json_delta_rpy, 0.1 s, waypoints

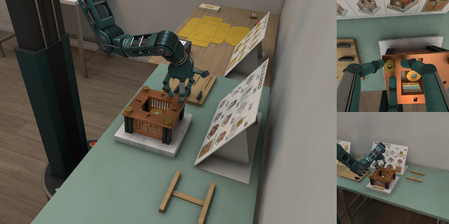R 534 -68 146, 1 0 -100, -57 -82 -1, 42, tips 0 -30 152, 25 15 152, -25 15 153. Base. Camera 758 -937 768, -23 75 -62, 94 33 5

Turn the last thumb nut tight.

{"arm": {"position": {"x": 7.6, "y": -24.2, "z": -0.2}, "rotation": {"roll": 0.0, "pitch": 0.1, "yaw": 0.0}, "grip": 0.28, "thumb": {"thumb_x": 0.0, "thumb_y": 1.8, "thumb_z": -0.3}, "index": {"index_x": 0.1, "index_y": 0.0, "index_z": -0.1}, "middle": {"middle_x": 0.3, "middle_y": 0.2, "middle_z": 0.1}}, "base": {"forward": 0.1, "left": 0.0, "turn_left": 0.0}}
